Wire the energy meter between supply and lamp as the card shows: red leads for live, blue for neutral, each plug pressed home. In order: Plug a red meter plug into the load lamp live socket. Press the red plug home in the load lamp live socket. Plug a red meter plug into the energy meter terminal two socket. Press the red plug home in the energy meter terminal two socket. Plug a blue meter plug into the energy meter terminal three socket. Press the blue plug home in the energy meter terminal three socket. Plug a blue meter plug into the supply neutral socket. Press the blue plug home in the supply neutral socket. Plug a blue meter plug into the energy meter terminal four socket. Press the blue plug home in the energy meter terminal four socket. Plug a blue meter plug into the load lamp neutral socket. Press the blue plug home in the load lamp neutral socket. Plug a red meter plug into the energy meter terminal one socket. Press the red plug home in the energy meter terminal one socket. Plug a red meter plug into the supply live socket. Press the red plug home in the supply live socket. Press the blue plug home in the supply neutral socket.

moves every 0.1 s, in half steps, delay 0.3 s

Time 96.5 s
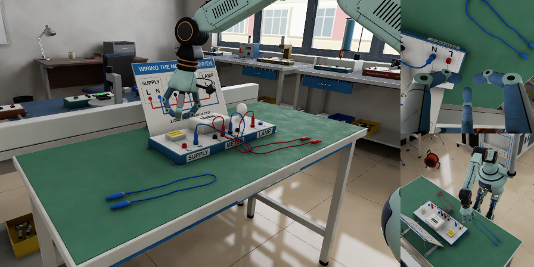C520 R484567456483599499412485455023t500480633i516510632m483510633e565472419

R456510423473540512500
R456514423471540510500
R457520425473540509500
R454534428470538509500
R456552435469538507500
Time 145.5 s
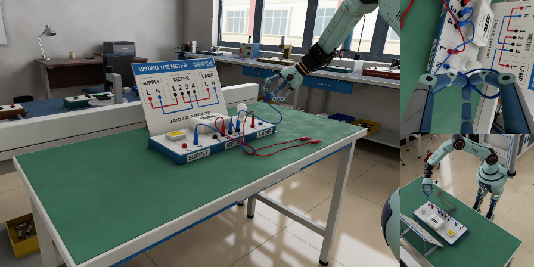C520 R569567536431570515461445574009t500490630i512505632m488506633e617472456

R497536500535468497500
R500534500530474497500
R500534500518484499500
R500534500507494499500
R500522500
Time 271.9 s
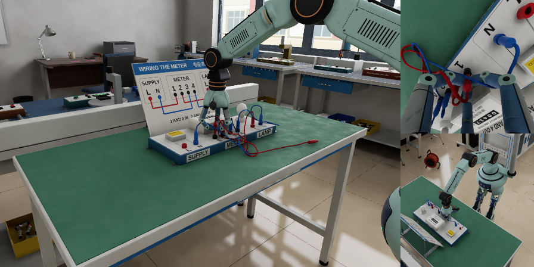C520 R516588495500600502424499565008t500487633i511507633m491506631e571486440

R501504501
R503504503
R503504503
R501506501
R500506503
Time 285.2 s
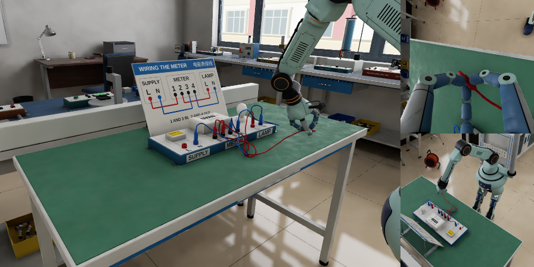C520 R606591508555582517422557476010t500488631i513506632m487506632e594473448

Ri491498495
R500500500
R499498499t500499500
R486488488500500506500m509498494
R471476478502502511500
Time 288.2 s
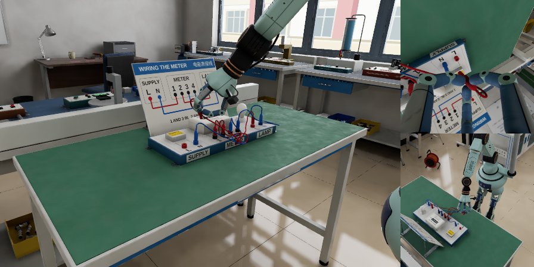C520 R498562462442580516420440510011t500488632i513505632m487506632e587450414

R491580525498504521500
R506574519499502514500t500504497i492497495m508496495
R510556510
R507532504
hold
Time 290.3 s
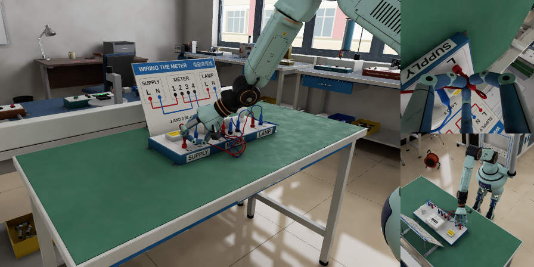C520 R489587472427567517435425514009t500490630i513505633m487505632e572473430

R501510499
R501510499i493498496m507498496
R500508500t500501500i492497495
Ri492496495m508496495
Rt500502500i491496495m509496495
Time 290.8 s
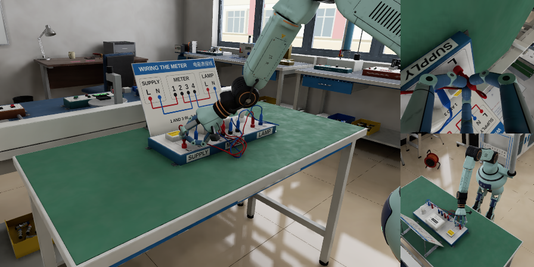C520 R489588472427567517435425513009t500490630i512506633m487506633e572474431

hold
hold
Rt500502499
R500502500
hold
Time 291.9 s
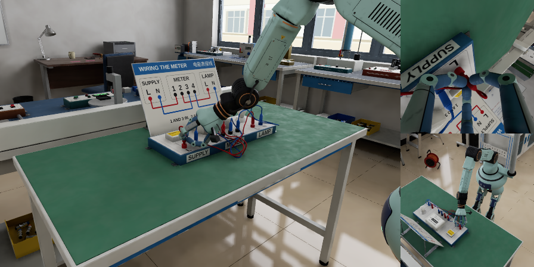C520 R489589472428567517435425513009t500490630i512506633m487506633e571474431

R500500500495500477500
R500500500497500479500m501500500
R500500500495500480500
R500500500495500480500m502500500
R500498500495500480500i498500500
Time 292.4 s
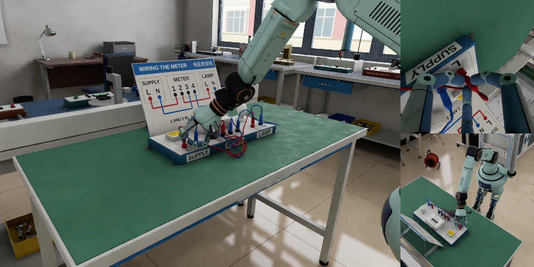C520 R489590472436576515426435516014t500486633i513507633m487507632e571473430

R500500500495500480500
R500500500495500480500
R500500497494500473500m502499499
R501500499493502466500
R503500503493502466500i498500499m503499499
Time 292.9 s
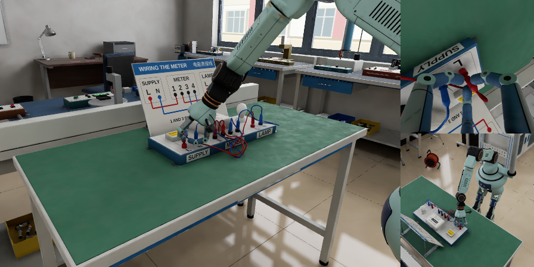C520 R489589472451587511415450518014t500485633i513507633m487508633e570474428

R503502503494502470500t500495500i503503499m498501499
R501502501495508480500m497502499
R499500499498514489500i504503499m496502499
R496500498496520490500i503501500m496502500
R494502500495524488500m497501500
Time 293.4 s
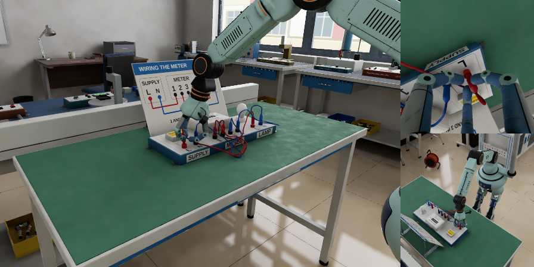C520 R490589472476597505405476521015t500484633i514508633m487508633e565480428

R493502501493528487500
R491502503493532487500m498500500
R491502503493530487500
R493502501493528487500
R497502503496524490500m499500501
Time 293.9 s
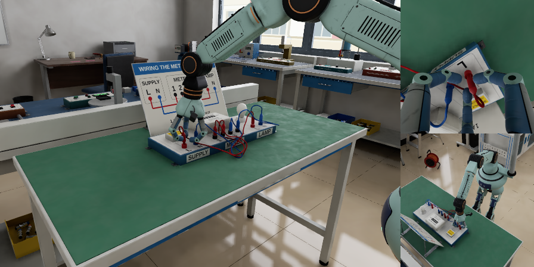C520 R490590472489599504409488540024t500480633i517510632m483510632e561485428

R497502503496518493500
Rm500500501
hold
Rt500501499i499499500m500501501
Rt500505500i496498501m504498501
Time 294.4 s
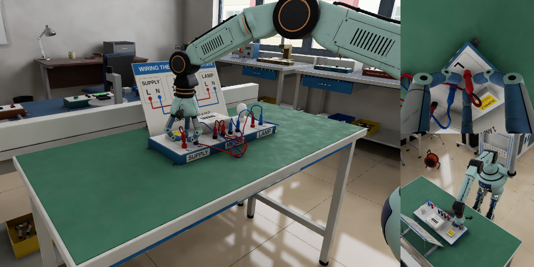C520 R489590472500600501421499561025t500480633i518510632m482510632e557495429

Rt500505500
Rt500504500i496497500m504498500
Rt500504500i495497500m504498500
Rt500504500i495497499m504498500
Rt500504500i498499500m499500500
Rt500504500i500500499m499501500
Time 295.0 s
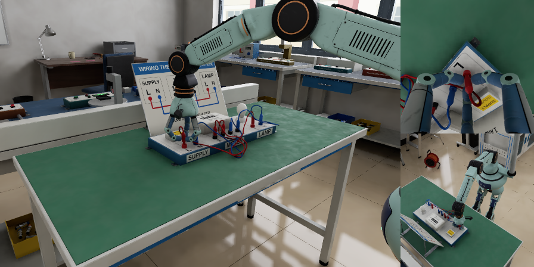C520 R488590472500600500421500562016t500485633i514508633m486508633e557495429

Rt500500499i497499498m502499499
Rt500502498i495497497m506497497
R500500500t500504497i492495495m509495495
Rt500505497i491495495m509495495
hold
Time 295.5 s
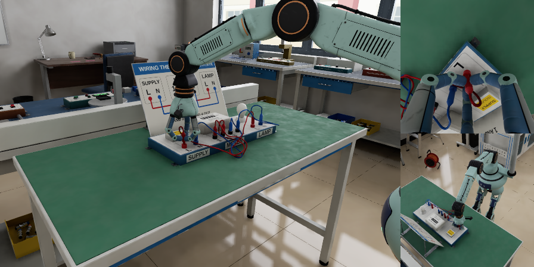C520 R489590472500600500421500562011t500490633i512507633m486508633e557495429

Ri492496495
hold
Rm509496495
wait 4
R501502499505500506500t500507495i489495492m511494492
R503502497510500510500t500512491i482491485m518490486
R503502497507500507500t500517486i476487477m524487478
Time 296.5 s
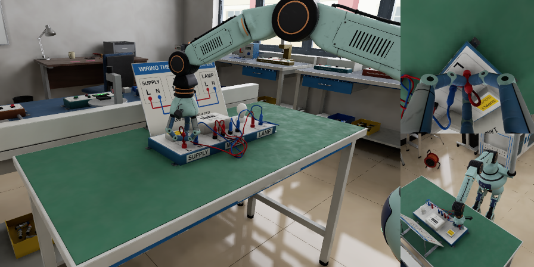C520 R489590472500600500421500562008t500490632i511505633m488506633e557495429

R500504500503500503500m524487478
R500508500i476487476m524487477
R500512500t500517486
R500516500
R500520500
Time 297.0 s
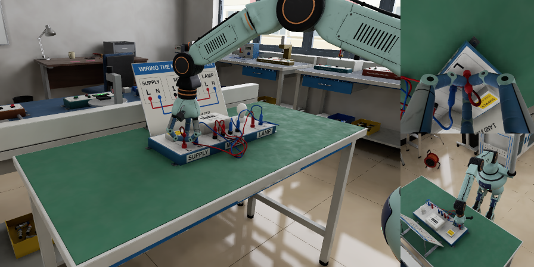C520 R489590472495600505422493562008t500490632i511505633m488506632e559490428

R499524501
R499526501
hold
hold
R500512500
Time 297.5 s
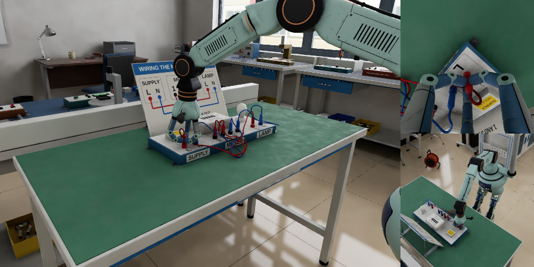C520 R489592472494600505422493562008t500490632i512505632m489507632e558491428

R500506500
R500502500
R499500501
R499498501
hold
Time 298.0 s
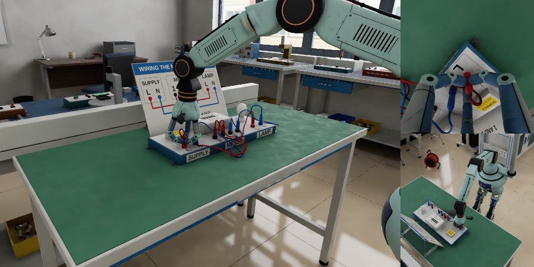C520 R489592472495600505422493562008t500490632i512505632m489507632e559491428

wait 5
Rt500515487i477489479m521488480
R500500500t500506494i487494489m512493490
Rt500495499i500502497m499500498
Rt500491501i505505500m495503501
Rt500491501i505506500m494504501
Ri505505501m494504501
Rt500499500i502502501m495503501
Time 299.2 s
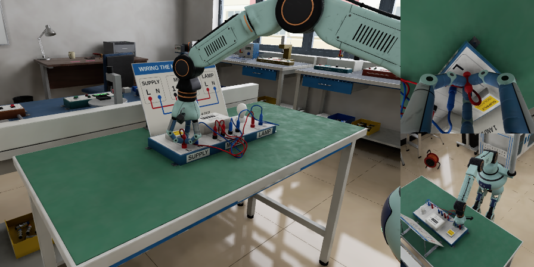C520 R489592472495600505422493562009t500489631i512504632m489506631e559491428

hold
Ri499499500
Ri499499500
R500490500m499500501
R500472500m500500501
R500452500
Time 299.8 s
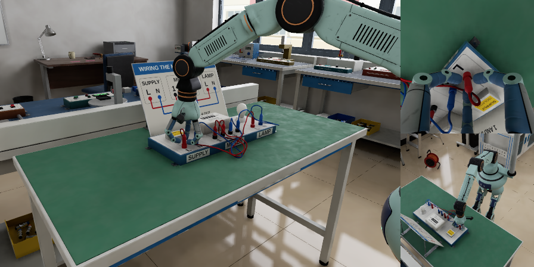C520 R489592472495600505422493562024t500481632i517510633m482511632e559491428

R500434500m501499501
R500424500m502499500
R500422500
R500434500
R500452500
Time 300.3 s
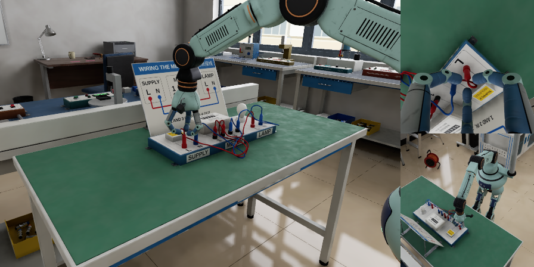C520 R489582472495600505422493562023t500481632i516509633m482511633e560485427

R500470500
hold
hold
hold
hold
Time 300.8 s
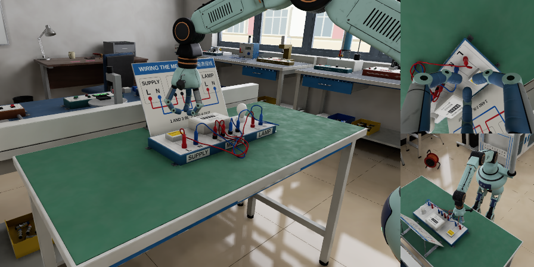C520 R489566472495600505422493562022t500481632i516509633m483510633e563479425

R501478499t500494500i505503500m495503499
R507456490t500485503i516509506m485509505
R528448466t500481511i524514514m476514514
R547452442t500469513i530517512m470517512
R561462427t500466509i533519507m467519507
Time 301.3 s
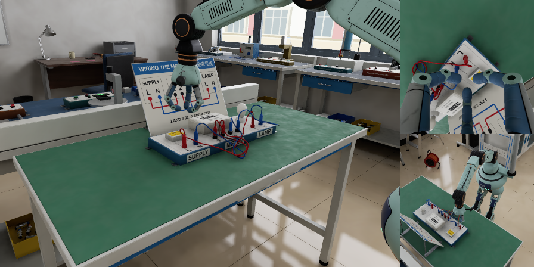C520 R489563472495600505422493562028t500478632i519511633m481511633e564478425

R569474419t500461504i531518502m469518502
R572480416t500475502m479512500
R571482418t500484499
R566484422
R561486427
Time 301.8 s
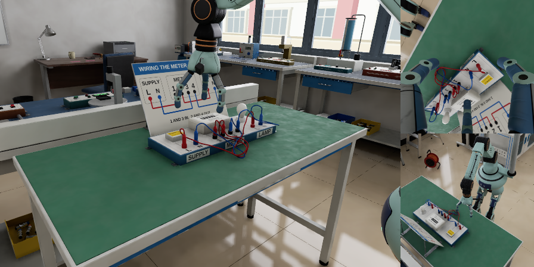C520 R504553454494600506422492562133t500427648i565538648m434538648e576458414

R549490444t500499500
R533492462
R515496481
R503500494
hold
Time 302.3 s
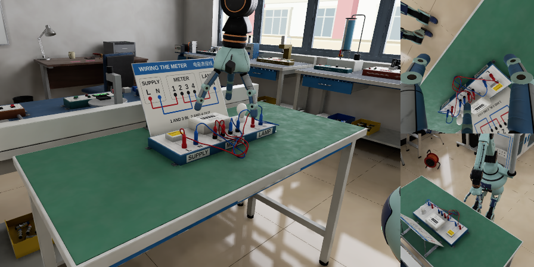C520 R520549435494600506422492562142t500418646i571541647m429541647e592443403

hold
R494502514500506500500t500506500i495497500m505497500
R488506528500512500500t500512500i490494500m510494500
R483508532499512499500t500511500m509494500
R483508532497512500500t500509499i492495499m509495499
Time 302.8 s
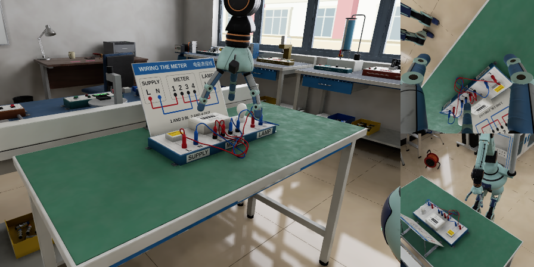C520 R521549434495600505422493562142t500418647i570541647m429541647e593442401

R485508533499514501500t500506499i491495499m509495499
R485508533500514500500t500505500i491495500m509495500
R483508532500516500500t500506500i490494500m510494500
R482508533499516501500t500507500i490494500m511494500
R483508532499514501500t500508500i490494500m510494500
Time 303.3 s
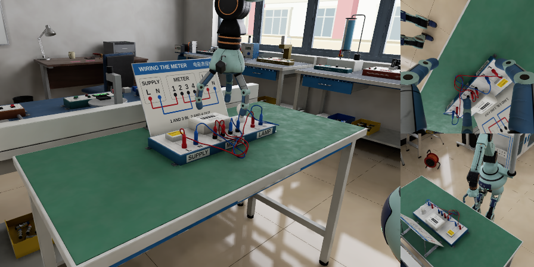C520 R517551443496600504430494571113t500434646i555532647m445532646e588446406

R485508533499516499500t500508500i490494499m510494498
R485508533499516499500t500508500i490494495m510494494
R482506533500516500500t500508500i489494491m510494491
R483506532500516500500t500509500i488493487m512493488
R485508533499516501500t500512495i490494490m511494491
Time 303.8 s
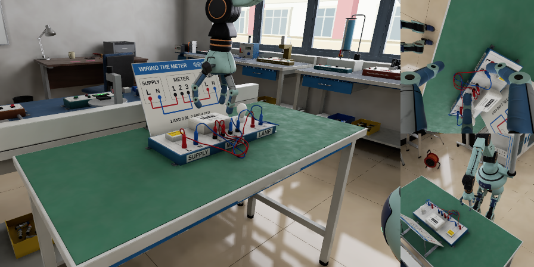C520 R512553452497600503442496581082t500445646i540523646m460523646e583451411

R485508533499516501500t500512492i491495495m509495495
R483508532500516500500t500512489i497499499m502499499
R483508532500516500500t500512491i497498500m503499500
R483508532499516499500t500509494i498499500m502499500
R483510532499516499500t500507497
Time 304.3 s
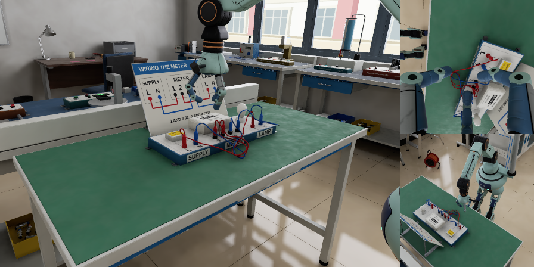C520 R508555461497600502455497589046t500462640i524514633m476514633e578458417

R485512531500516500500t500496503i497498499m502498499
R485514531500516500500t500497502i494497497m505497497
R485516531499516501500t500499499i501500500m499500500
R485518531499516501500t500505497i502501501m499501501
R486520529500516500500t500505498
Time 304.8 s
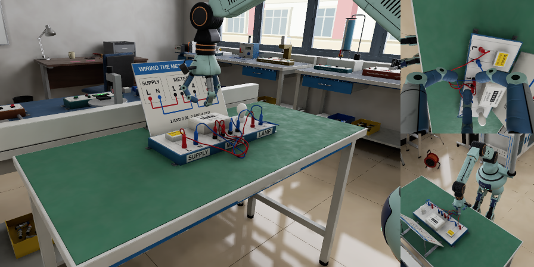C520 R503558470499600502469498595036t500470635i521512632m479512632e573465422

R488524525500516500500m499501501
R488526522500516500500
R489528521500514500500
R492532518500514500500
R495534513500514500500
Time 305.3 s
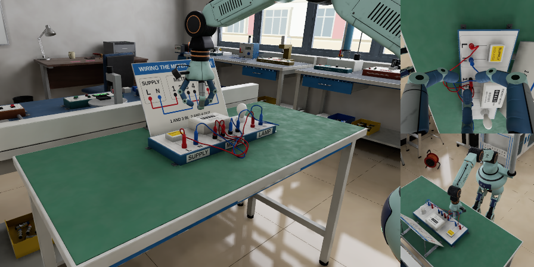C520 R500563477499600500484499599034t500475633i521512633m479512633e568475428

R496536507500512500500
R496536504500510500500
R499536501500508500500
R500536500500506500500
R500532500500502500500
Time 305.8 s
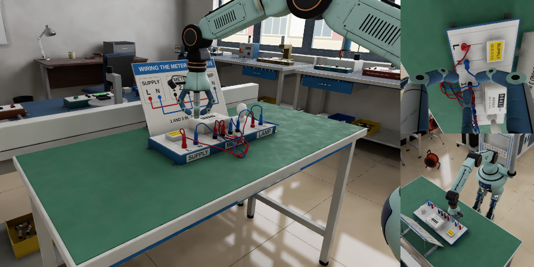C520 R498572481500600500497500600034t500475632i522512633m479512633e565483431

R500520500
hold
hold
hold
hold
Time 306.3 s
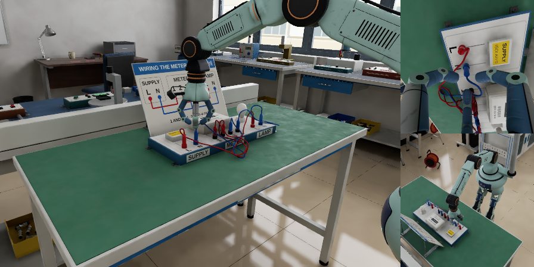C520 R498580481500600500500500600034t500475632i522512633m479512633e563487433

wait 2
R501514499
R503528497
R503538497
R501538499
R500534500
R500524500
R500512500
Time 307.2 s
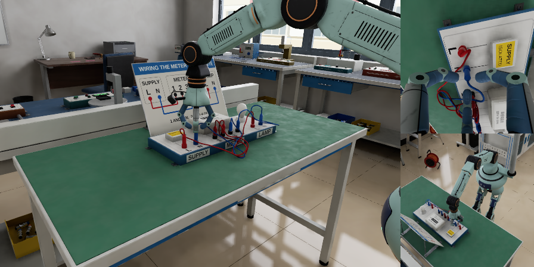C520 R498585481500600500500500600034t500475632i522512633m479513633e563489433

hold
hold
Rt500505500i496498500m504497500
hold
Ri496498500m505497500
Rt500503500i496497500m505498500
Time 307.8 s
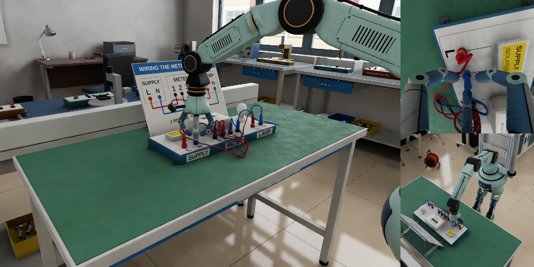C520 R498590481500600500500500600034t500475632i522512633m479513633e562491434

Rt500503500i496497500m505498500
Rt500503500i496497500m505497500
Rt500504500i495498500m505497500
Rt500504500i495498500m505497500
Rt500504500i495498500m500500499
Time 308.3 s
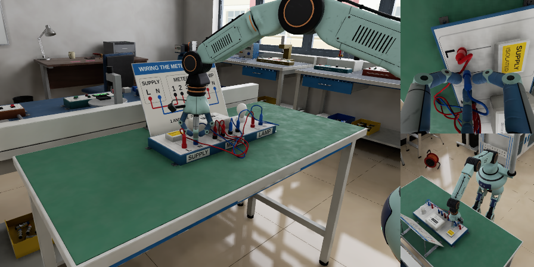C520 R498590481500600500500500600020t500481633i516509633m485509633e562491434

Rt500504500i500500499
Rt500505500i500500499
Rt500500499i497498498m503498498
Rt500501498i493496497m507496497
Rt500502497i493496496m507496496
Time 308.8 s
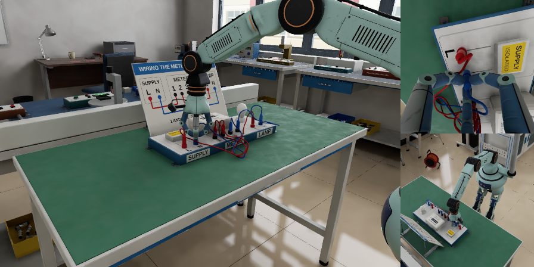C520 R498590481500600500500500600011t500487633i512507633m487507633e562491434

Rm506497497
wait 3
R500500500503500500500t500506496i490495493m510496494
R500500497504500499500t500510493i484492488m515492489
R500502497504500499500t500512491i482491485m517491486
R500504500
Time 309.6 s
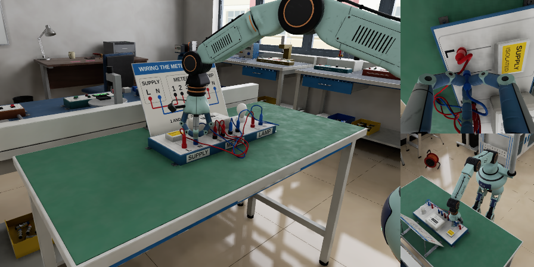C520 R498590481500600500500500600009t500487632i511506633m489506632e562491434

R500508500t500513490i480489483m519490484
R500512500t500515489i478488480m521489481
R500516500t500516488i477487478m523487479
R500518500
hold
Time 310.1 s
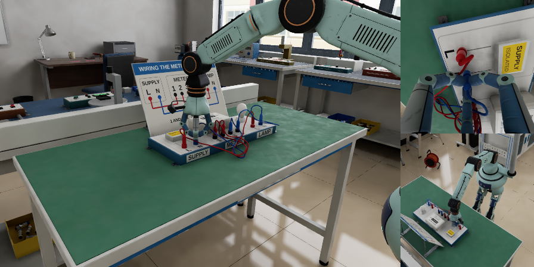C520 R498591480500600503500497600008t500488631i510506632m489506632e562491433

hold
R500510500
R500506500
R500502500
R500498500
hold
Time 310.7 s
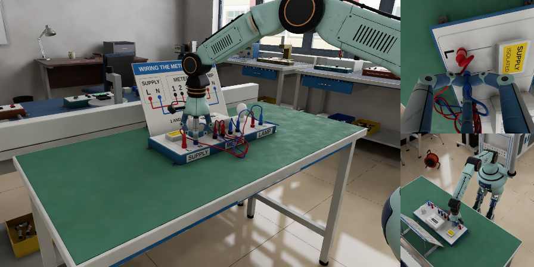C520 R498591480500600503500497600008t500488631i510506632m490506632e562491433

Rt500515489i478488480m521488481
Rt500511491i482491485m517491486
hold
Rt500509494i486493490m513493490
Rt500503498i495497497m505497497
Rt500499500i501500500m499500500
Rt500497500i503502500m497502500
Rt500495500i504503500m496503500
Rt500494500i505504500m495503500
Rt500496500
Ri502501500m498501500
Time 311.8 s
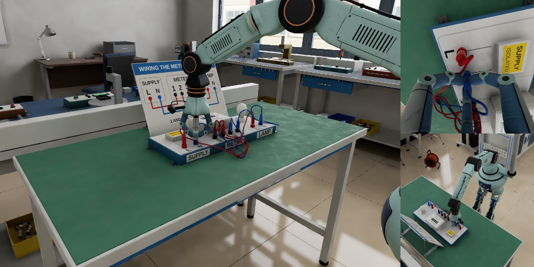C520 R498591480500600503500497600011t500486632i512506633m488507633e562491433

hold
Rt500500501
R500496500
R500482500
R500464500
R500444500
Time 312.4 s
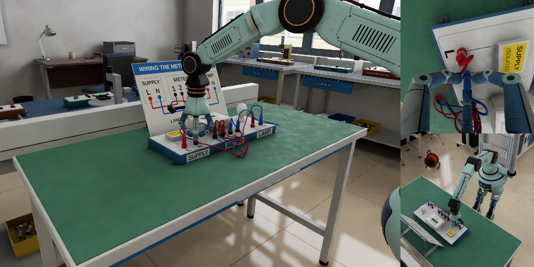C520 R498591480500600503500497600022t500481632i517510633m483509633e562491433

R501430499
R500424500
R500430500
R500444500
R500460500
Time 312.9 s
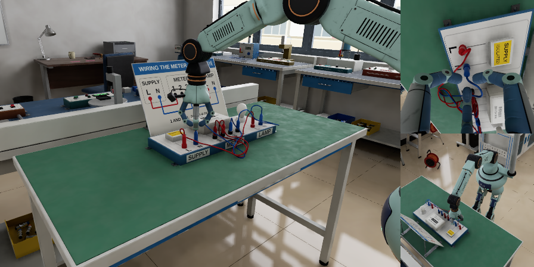C520 R498579480500600503500497600022t500481633i517509633m483509633e564485431

R500480500
hold
hold
hold
R503478497t500488501i510506500m490506500
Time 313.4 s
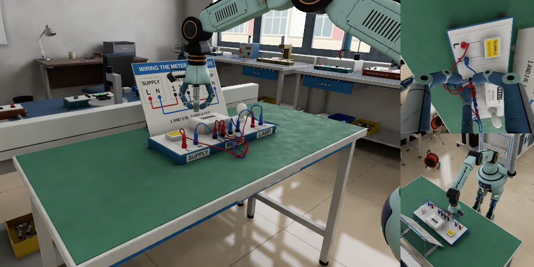C520 R498566480500600503500497600022t500481633i517509633m483509633e566480430

R507456490t500484505i520512512m480512512
R527448467t500474512i527516513m473516513
R549452444t500469511i532519510m467519510
R563462427t500464507i532518504m468519504
R569474419t500466503i524514502m476514502
R569480416t500478500i516509499m484509499
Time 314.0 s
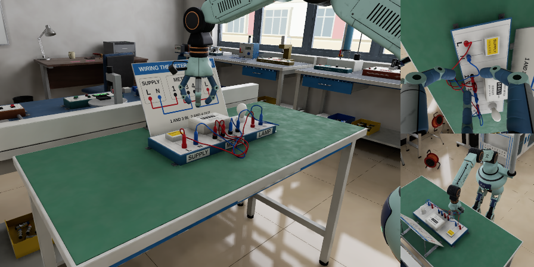C520 R501559477500600503500497600061t500464639i534520643m466520643e569473427

R569482416t500489499m493504499
R568484420
R562486429
R547490442
R533494462
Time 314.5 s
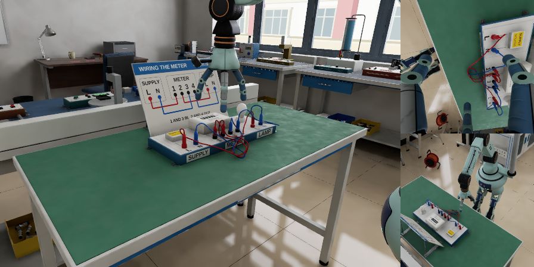C520 R519551455500600503500497600142t500420647i569540647m430541647e586450412

R516498479
hold
hold
hold
hold
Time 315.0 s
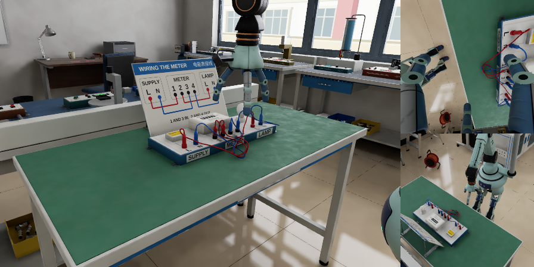C520 R530548442500600503500497600142t500418647i570541646m429541646e596442404

hold
hold
hold
hold
hold
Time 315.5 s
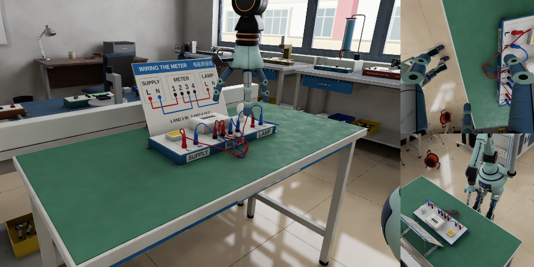C520 R530548442500600503500497600142t500418647i570541646m429541646e596442404

hold
hold
hold
hold
